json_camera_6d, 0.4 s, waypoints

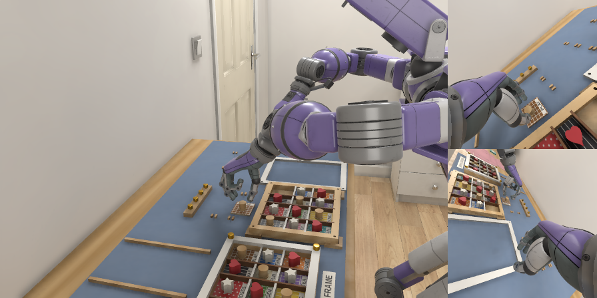R 207 -45 1253, 5 93 36, -83 24 -50, 27, tips 15 26 125, 24 68 126, 6 68 126, -10 40 66. L 46 118 996, 4 93 37, 91 12 -39, 29, tips 15 -25 124, 23 -69 126, 7 -69 125, -10 -40 66. Base. Camera 531, -5 -93 -37
{"right": {"position": [0.207, -0.045, 1.253], "rotation": [0.551, 0.281, -0.786, -0.833, 0.236, -0.500], "gripper": 0.027, "thumb": [0.015, 0.026, 0.125], "index": [0.024, 0.068, 0.126], "middle": [0.006, 0.068, 0.126], "ring": [-0.010, 0.040, 0.066]}, "left": {"position": [0.046, 0.118, 0.996], "rotation": [0.409, -0.350, 0.843, 0.912, 0.120, -0.392], "gripper": 0.029, "thumb": [0.015, -0.025, 0.124], "index": [0.023, -0.069, 0.126], "middle": [0.007, -0.069, 0.125], "ring": [-0.010, -0.040, 0.066]}, "base": [0.000, 0.000, 0.000]}

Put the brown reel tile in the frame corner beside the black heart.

{"right": {"position": [0.207, -0.045, 1.253], "rotation": [0.551, 0.281, -0.786, -0.833, 0.236, -0.500], "gripper": 0.027, "thumb": [0.015, 0.026, 0.125], "index": [0.024, 0.068, 0.126], "middle": [0.006, 0.068, 0.126], "ring": [-0.010, 0.040, 0.066]}, "left": {"position": [0.047, 0.133, 1.003], "rotation": [0.408, -0.351, 0.843, 0.912, 0.109, -0.396], "gripper": 0.029, "thumb": [0.015, -0.025, 0.124], "index": [0.024, -0.069, 0.126], "middle": [0.007, -0.069, 0.125], "ring": [-0.010, -0.041, 0.066]}, "base": [0.000, 0.000, 0.000]}
